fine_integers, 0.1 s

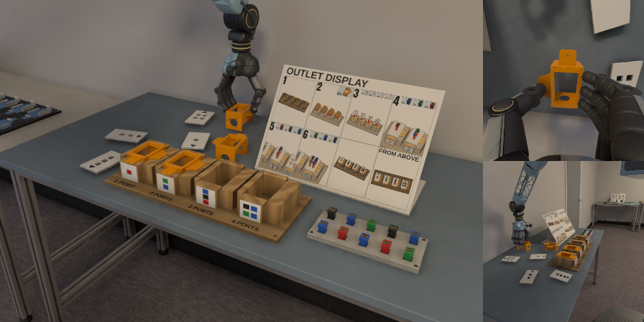R 887 129 87, 0 -1 -100, -30 95 -1, 63, tips 0 -45 176, 30 42 178, 0 42 178, -30 42 178. Camera -120 -791 577, 66 60 -46, 68 -74 1
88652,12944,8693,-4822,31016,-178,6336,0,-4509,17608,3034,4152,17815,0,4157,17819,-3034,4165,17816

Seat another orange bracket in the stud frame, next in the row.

85606,10605,10870,-4686,31039,-180,4842,0,-2995,17342,3034,3443,17727,0,3452,17725,-3034,3461,17723
